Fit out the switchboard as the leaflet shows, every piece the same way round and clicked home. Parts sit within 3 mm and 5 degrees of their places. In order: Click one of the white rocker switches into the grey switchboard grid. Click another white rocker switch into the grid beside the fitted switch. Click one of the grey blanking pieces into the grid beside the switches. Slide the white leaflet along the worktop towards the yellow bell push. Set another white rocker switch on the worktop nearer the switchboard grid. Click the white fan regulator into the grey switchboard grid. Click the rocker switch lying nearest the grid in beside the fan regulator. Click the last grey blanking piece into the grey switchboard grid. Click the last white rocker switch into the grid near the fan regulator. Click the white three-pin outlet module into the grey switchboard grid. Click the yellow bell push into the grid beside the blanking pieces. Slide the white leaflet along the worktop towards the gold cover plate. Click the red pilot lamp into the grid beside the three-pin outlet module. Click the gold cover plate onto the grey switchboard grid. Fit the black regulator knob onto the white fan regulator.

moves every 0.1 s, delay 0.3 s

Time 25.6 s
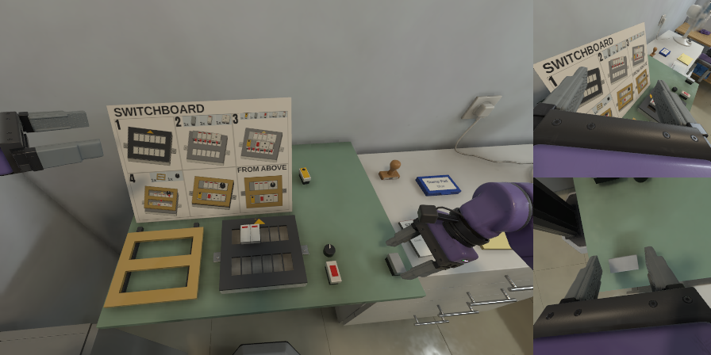C548 R574629300455589496492500600063e630598226 L428562332575529559562498422094e367589230

R500500500500500499460
R500500500500500500460
R500500500500500500460
hold
hold
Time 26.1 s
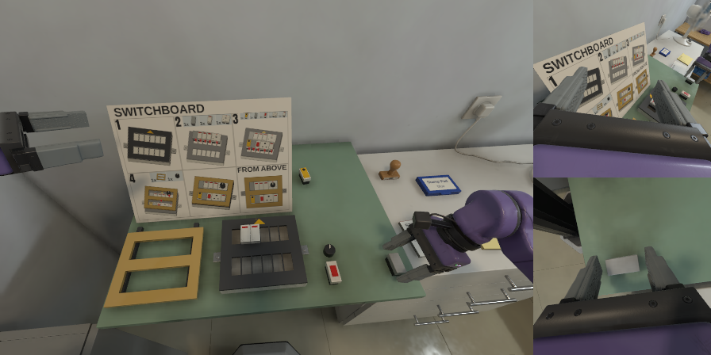C548 R574632300455589496493500600063e629598225 L428562332575529559562498421094e368589230

R500500500500500500460
R500500500500500500490
R500500500500500500490
R500500500500500500490
hold
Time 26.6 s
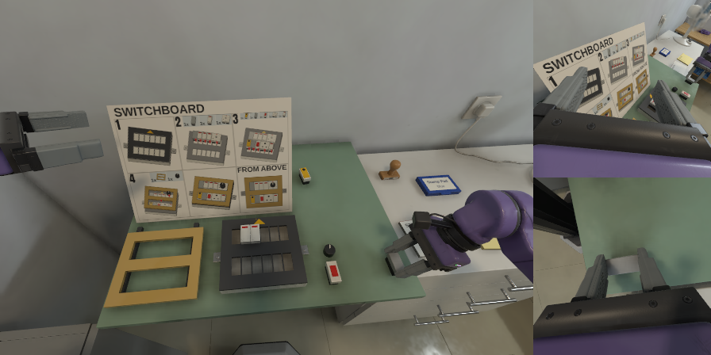C548 R574632300455589496493500600044e629598225 L428562332575529559562498421094e368589230

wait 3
R500478500
R498458501
R486449503
R471457504
R454473507
R444487509
R438496510
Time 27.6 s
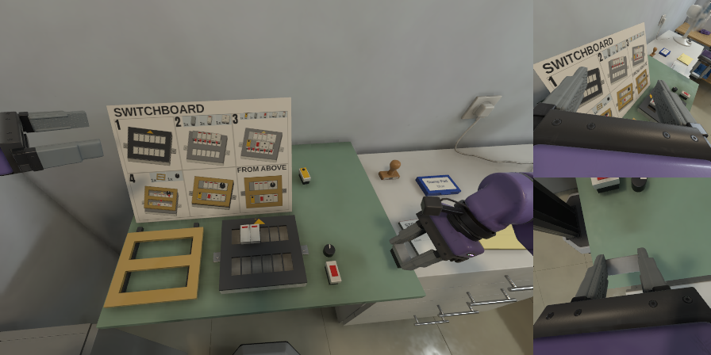C548 R572622301455589497493500600044e630596229 L428562332575529559562498421094e367589230

R436499510
R436500511
R436500511e476424555
R435500511
R435500510
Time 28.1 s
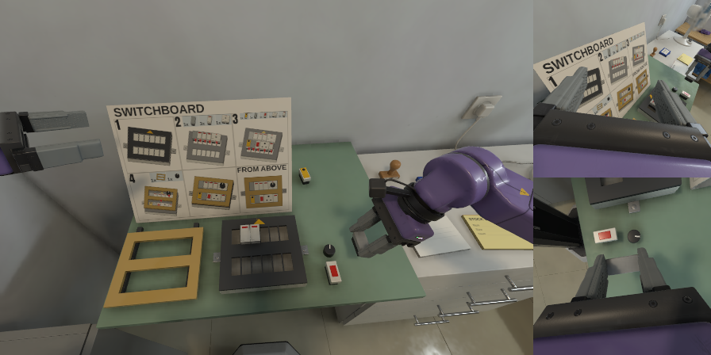C548 R550615305457590496492501600044e634575249 L428562332575530559562498422094e367589229

R435500510
R435500510
R435500510
R435499510
R435499510
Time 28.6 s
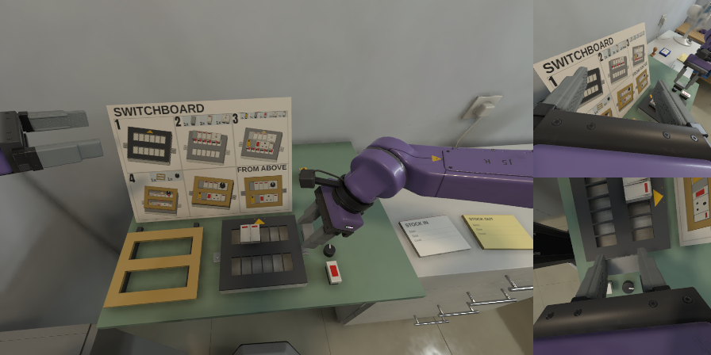C548 R522615310457590496492501600044e619546274 L428562332575530559562498422094e368588230

R436501510
R441509509
R450516508
R468515505e468503515
Re484500506
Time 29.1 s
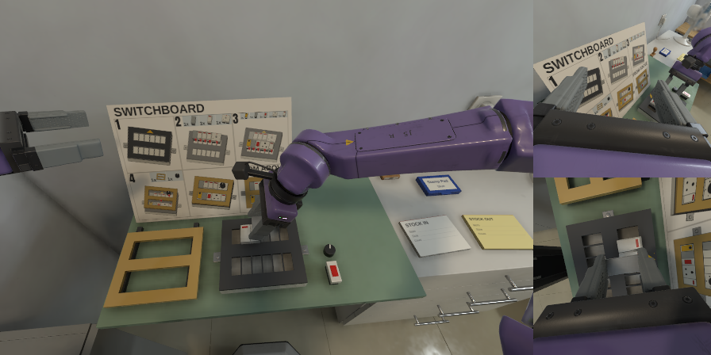C548 R495615315456590496492501600044e595538293 L428562332575530559562498422094e368588230

R496502501
hold
hold
R499506500
R499512500
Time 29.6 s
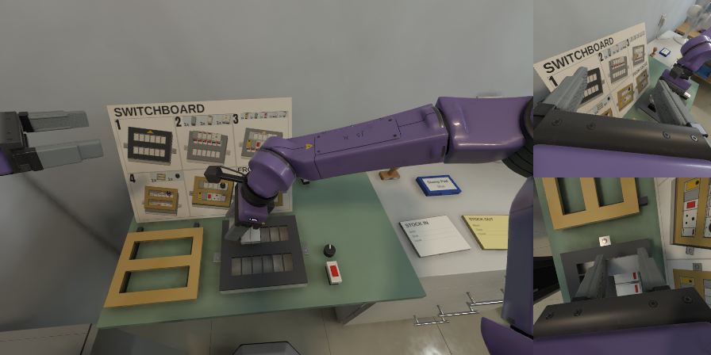C548 R481619317455589496492500600044e582539300 L428562332575529559562498422094e368588229

R500515500
R501515500
R501513500
R500513500
R500512500
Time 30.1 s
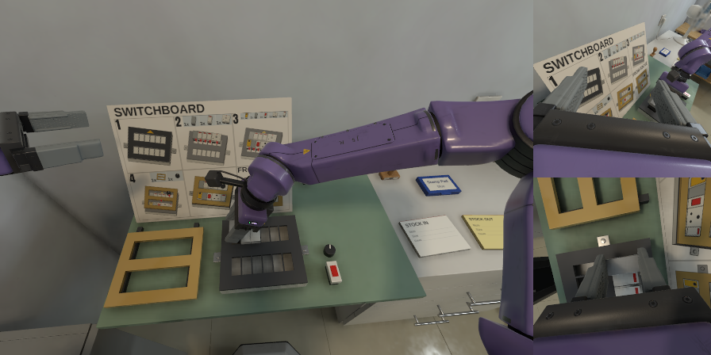C548 R481623317455589496493500600044e581540301 L428562332575529559562498422094e368589230

R500512500
R500513500
R500513500
R500512500500500500500
R500509500
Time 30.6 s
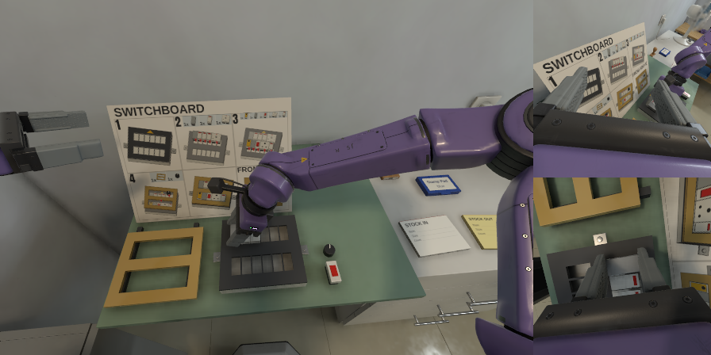C548 R481628317455589497493500600044e580542302 L428562332575529559562498422094e367589230

R500504500
R500502500
R500501500
hold
hold
R500500500
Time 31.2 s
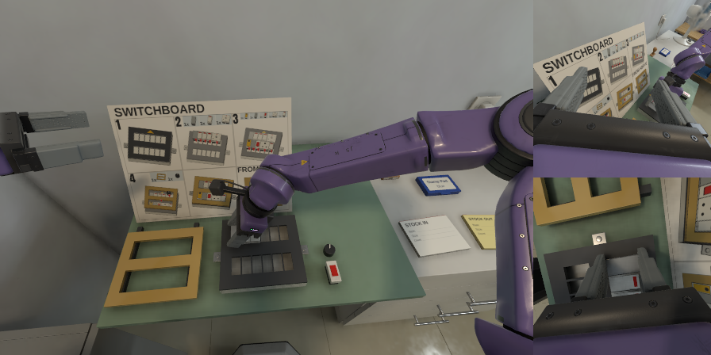C548 R481629317455589497493500600044e580543303 L428562332575529559562498421094e368589230

hold
hold
hold
R500500500500500500512
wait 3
R500483500
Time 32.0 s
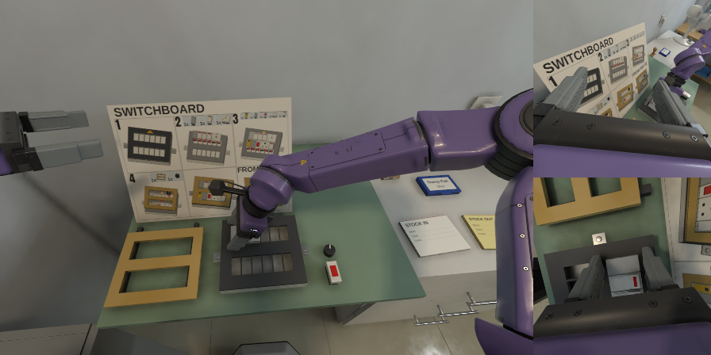C548 R481629317455589497493500600056e580543303 L428562332575529559562498421094e368589230

R504468501
R521467508500499501500
R542480515500498501503
R557492521500497501500
R562497523500497501500
R562498525499496501500
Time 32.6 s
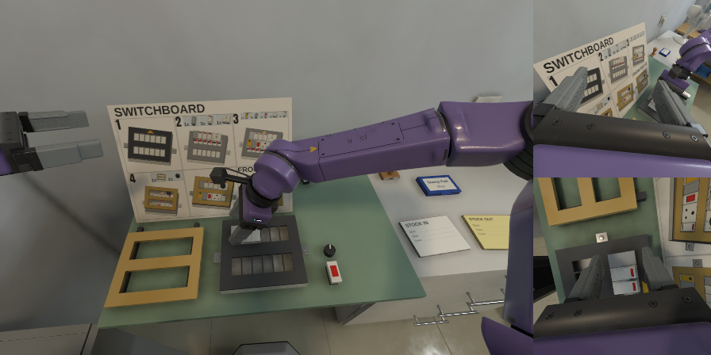C548 R485620319455589497492500600056e584541300 L428562332576529559562498421094e368589230

R560500526499496501504e540514478
R558501529499496500500
R556502533500496500500
R549502541500496501500
R540504550500496501500
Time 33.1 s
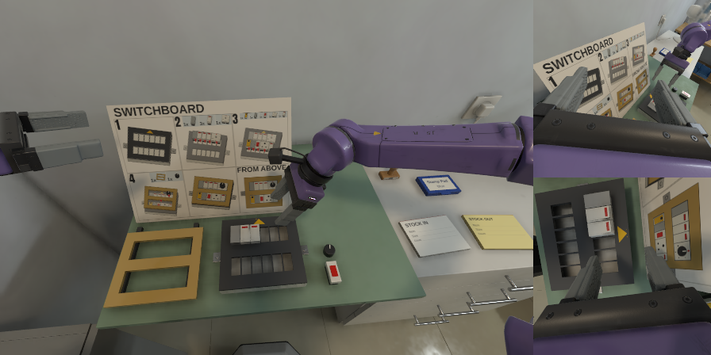C548 R511618329453588494487499599063e605547291 L428562332576529559562498421094e367589230

R525505558499497501500
R512505563499497500500
R503505565500497500500
R499504562501497501500
R499504543501498501500
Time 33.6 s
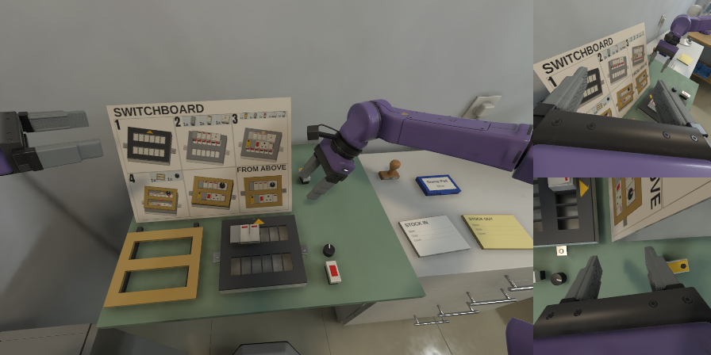C548 R528619349451587491481500598063e609552290 L428562332575529559562498422094e367589230

R500502522
hold
R500500501
hold
R499500500500500500500
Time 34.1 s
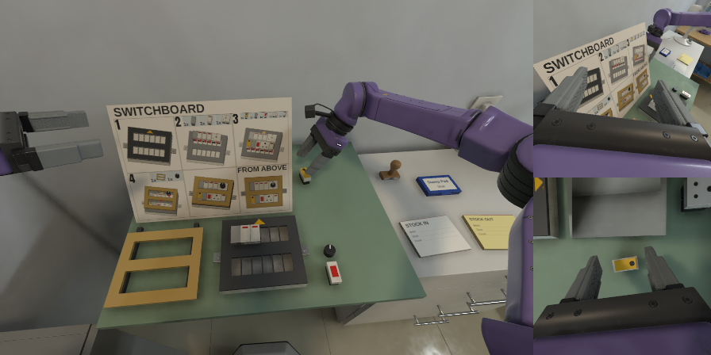C548 R529621368451586489478500598063e596557301 L428562331575530559562497422094e368588229

R500503500
R500516500
R501530500499500499500
R501533500
R501527501
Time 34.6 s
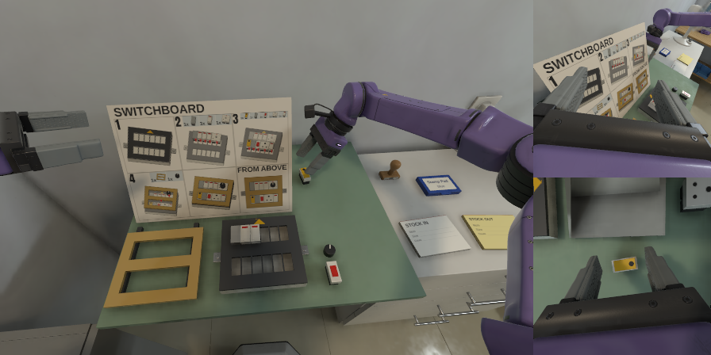C548 R529621368451586489478500598063e596557301 L428562332575529559562498421094e368588229

R500515501
hold
hold
R500499499500500500460
R500500500500500500460
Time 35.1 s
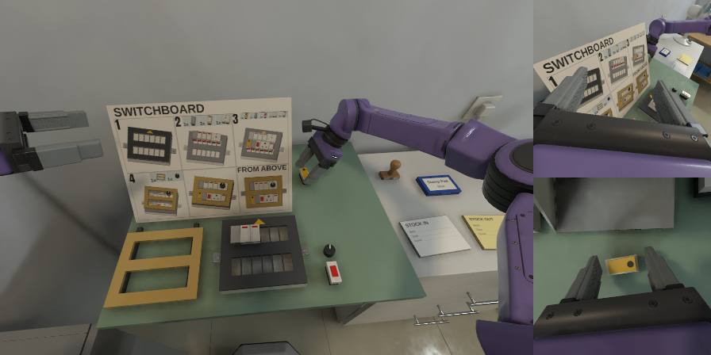C548 R529632368452587488478501598063e594562303 L428562332575529559562498422094e368588229

R500500500500500500460
R500500500500500500490
R500500499500500500490
R500500500500500500490
hold
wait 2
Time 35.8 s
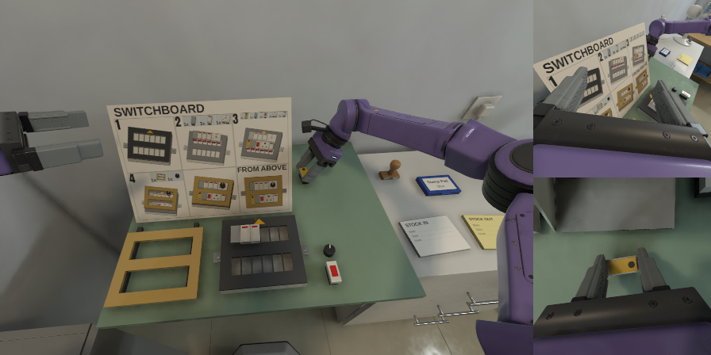C548 R529632368452587489478501598044e594562303 L428562332575529559562498421094e368588230

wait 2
R507479497 L492513504495505502478e498488503
R514461492 L484526508491510504460e496477506
R522456480500502500500 L477536512487514505477
R526469464500503500500 L476539511487515505486
R529483453500504501500e547486459 L475539510486515506500
R531492447500504501500e548493454 L476540509486515506500
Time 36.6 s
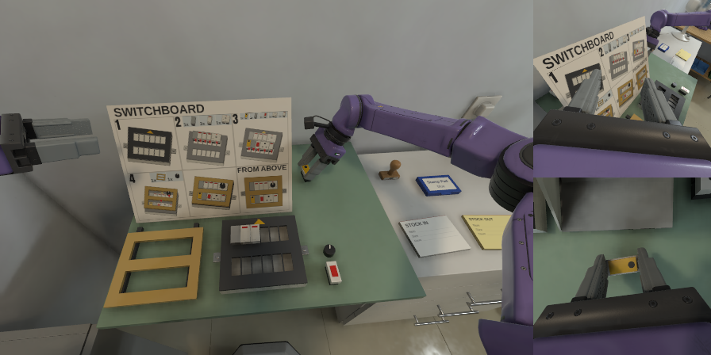C548 R531627367452587489478500598044e596559301 L426566333578534553558495419054e367585230

R531497444499504500500e546501451 L476539508486515506500
R530498443499505500500e544509448 L476540507486515506500
R530499443499505500500 L476540505487515506500
R530499443499505500500 L477540505487515506500
R530499443499504500500 L481538504487515506500
